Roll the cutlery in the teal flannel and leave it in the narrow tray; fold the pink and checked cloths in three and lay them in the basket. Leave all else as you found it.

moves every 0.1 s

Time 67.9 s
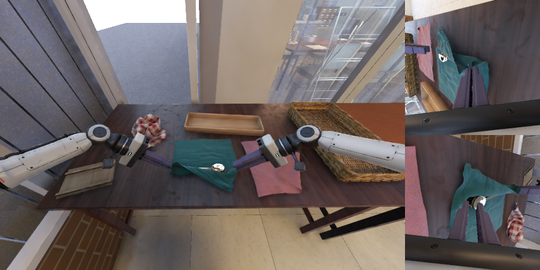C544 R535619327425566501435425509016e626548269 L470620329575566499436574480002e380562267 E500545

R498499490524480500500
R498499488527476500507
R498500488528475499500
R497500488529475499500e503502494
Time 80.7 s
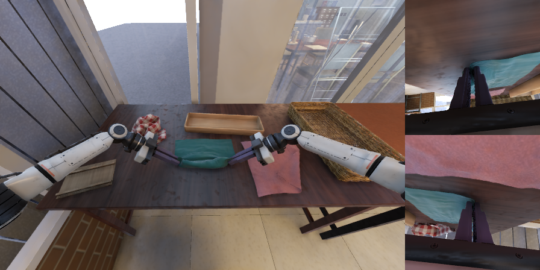C544 R532629340425566501498500400004e615564275 L475629341576566499502500600008e392574275 E500545

hold
hold
hold
hold
R500501500497503500500 L499503500497497501500
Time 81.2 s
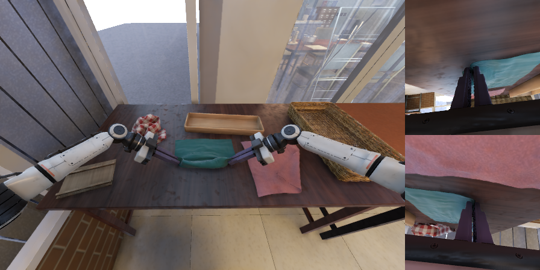C544 R532629340425566501498499400004e615564275 L475629341576566499501500600006e392573275 E500545

R500500501492507500500 L499502500492493501500
R500498501486512500500 L499500501486488501500
R499496502481517500500 L499498501480483500500
R499494503476521500500 L500496501475479500500
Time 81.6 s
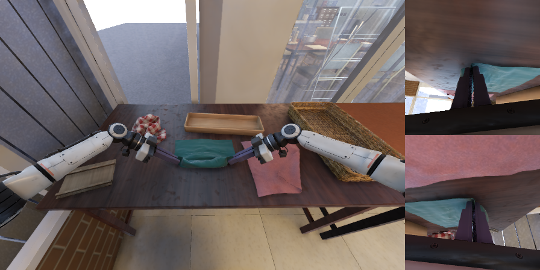C544 R532628340425566501477476406003e616563275 L475628341576566499481524595005e392573275 E500545

R499494503473523500500e500489505 L500495502473476501495
R499495503472524500500 L501495503472475501500
R499495503472525500500 L500496503472475500500
R499496502472525501500 L501497503472475500500
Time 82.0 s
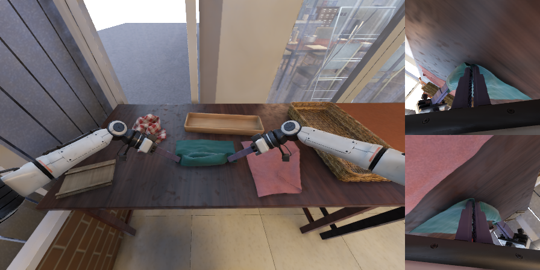C544 R532626342425566501448442437003e616559278 L475626343575566499450558564003e392571276 E500545

R499498502472525501500 L501498502471475500500e499493504
R499498502471525501500 L501498502471475500500
R499498502471525501500e498492505 L501498503472475500500
R499498502472525500500 L502498502472475500500
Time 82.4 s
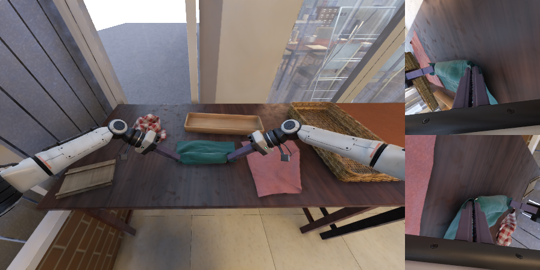C544 R532626343425566501434425489003e615556279 L476626344575566499435575513003e392568278 E500545

R499499502472525500500 L502498502472475500500
R499499502471525501500 L501500502471475500500
R499499503472525501500 L501499502471475500500
R499499502472524500500 L501499502472475500500
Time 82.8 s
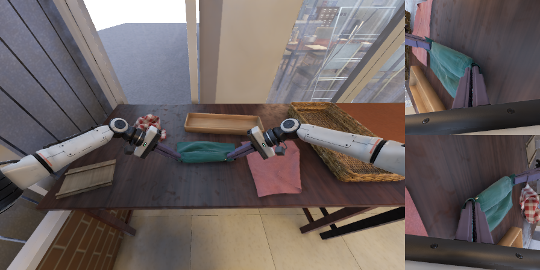C544 R532625344425566501439430538003e615554280 L476625344575566499439570463003e392567279 E500545

R498499502472525500500e497491506 L501500502472475500500
R498500502471525500500 L501501502471475500500
R499500502471525501500 L501500502471475500500e501493505
R499500502472525501500 L501500502472475501500
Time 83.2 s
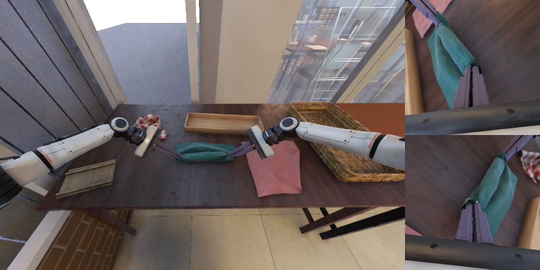C544 R531625345425566501467461586004e613551282 L476625345575566499464539415003e392565280 E500545

R498500502472525501500e499500501 L501501503472475501500
R497500502472525500500 L502501502471475500500
R497501501471525500500e497502503 L503501502471475500500
R497501501471525501500 L503501502471475500500
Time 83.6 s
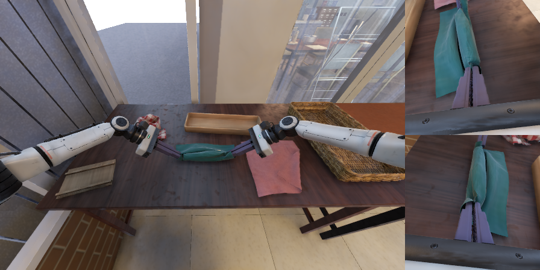C544 R531624346425566501503501600004e613550283 L476625347575566499500499400003e393563282 E500545

R497503501471525501500e498505500 L503501502472475500500
R498503501472524500500 L503502501472475500500
R498503501472524500500e498502501 L502501502471475500500
R499502502471525500500 L501501502471475501500
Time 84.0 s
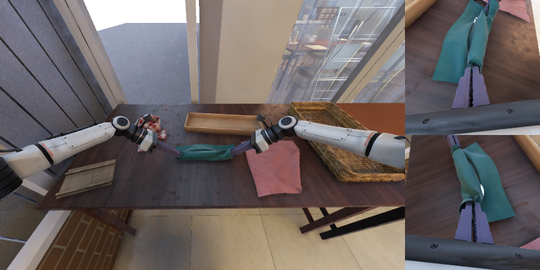C544 R531625347424566501533537587004e612551284 L476625348576565499531463413003e393561283 E500545

R499503501471525500490 L502502501472476501500e502492505
R499503501474522499500 L502502501474478500500
R499503501478519499500 L501502502477480500500
R499503500483514500500 L501502501483486501500
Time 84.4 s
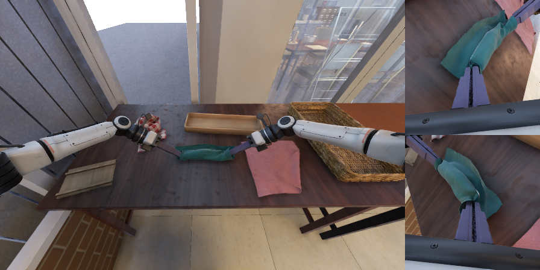C544 R530625348424566501558566548003e611549285 L477626348576565499557434451003e394559285 E500545

R500502500489509500500 L500501501490491501500
R501502500495504499500 L500501500495495500500
hold
hold
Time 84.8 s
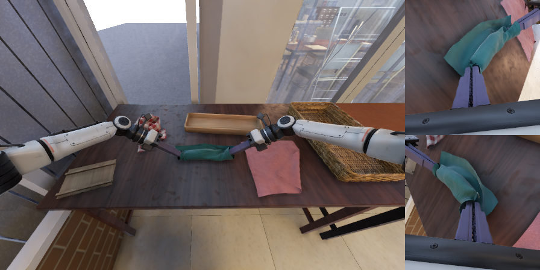C544 R530625348425566501561569540003e610549286 L477626349576565499559431459003e394559285 E500545

hold
L499500500
R502503499499500499514 L498500500500500501514
R504502499 L497500500
R505501499 L496499501
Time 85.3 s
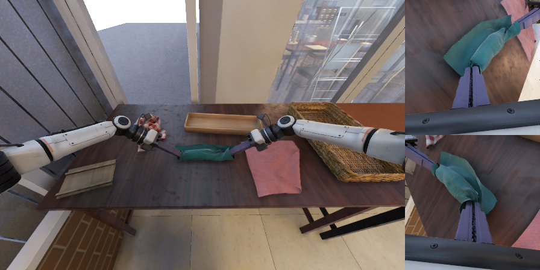C544 R531625348425566501561569539003e610549286 L477626348575566499560431459003e394558285 E500545

R505500499 L496499501
R504499499 L496498500
R504496500 L496496500
R506495500 L495494500
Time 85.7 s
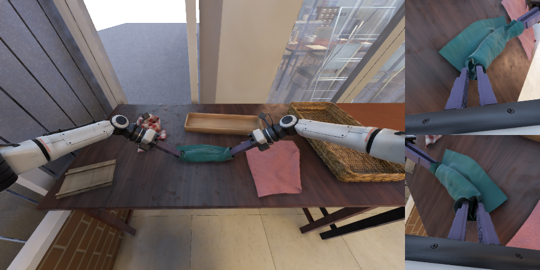C544 R533625347425566501561569539017e611548285 L474625348575566499560431459017e393558284 E500545

R509492500 L491492500
R513488500502499500500 L487489500501501500500
R515487500506495500500 L485487500505505500500
R514488500511490500500 L486488501511510500500
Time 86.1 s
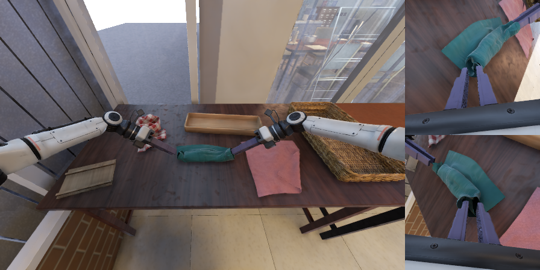C544 R538620347425566501560567544017e614546283 L469620348575566499559433455017e390556282 E500545

R512492500519483500500 L488492501520518499500
R509495500528475500500 L490495500528525499500
R506498500533470500500 L492497500533529500500e497502496
R505498500536468500500 L493499500537532500500e498502498
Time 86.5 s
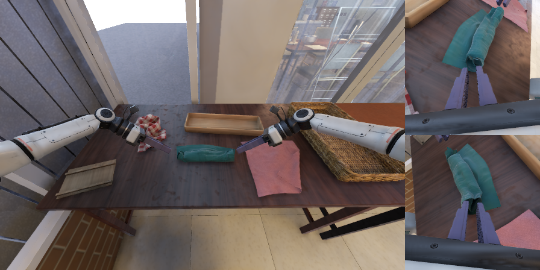C544 R542618347425566501538542582017e616548280 L465617349575566499536458417017e388556281 E500545

R505499500538467500500 L494499500538534499500
R505499500539466500500 L494499500538534499500
R505499500538466500500 L495499500538534500500
R505499500538467500505e501505498 L494500500538533500505
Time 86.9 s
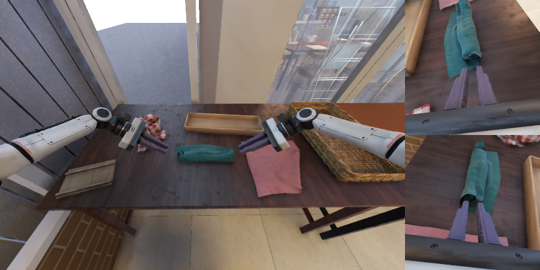C544 R544617347425566501490487599017e617552278 L462617349575566499487513402017e388559279 E500545

R504500500538466500500 L494500500538534500500
R504499500539466499500 L495499500539534499500
R503501500539466499500 L497500500538534499500
R501501500538467500519 L498501500538533500518e500503499
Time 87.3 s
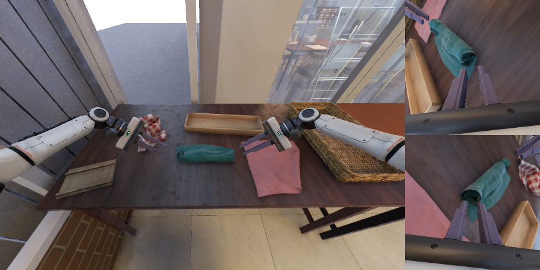C544 R546617347425566501447439560022e618554277 L460617349575566499446561441022e388562278 E500545

R499501501538467500500 L500502500538534500500
R498502501538466500509e498505500 L501502500539534500510
R498502501538466499500 L503502500538534499500
R498503500538466499509 L502502501538533499509
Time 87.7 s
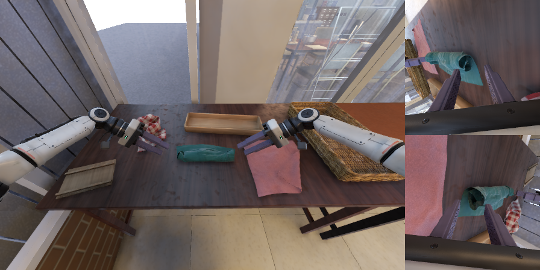C544 R545617348425566501434425497050e617557277 L460617349575566499434575505050e389564278 E500545

R497503500538466500500 L503502501538533500500
R497502501539467500510 L503503501539534500510e503503501
R498502501539467500500 L503503501539534500500
R498503501538467500500e498504500 L502502501538533500500
